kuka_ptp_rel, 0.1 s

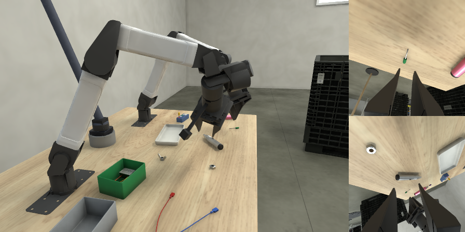R joints 22 27 78 61 52 -46, 417 -70 924, -6 64 -76, -95 21 25, 45. L joints 8 27 87 46 99 20, 493 252 876, 37 11 -92, -24 97 2, 26. Camera 502 -760 1194, -25 92 -30, 97 25 -3

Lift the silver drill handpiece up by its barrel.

R: PTP_REL {A1 1.22, A2 0.79, A3 -1.17, A4 0.07, A5 1.26, A6 -2.73}
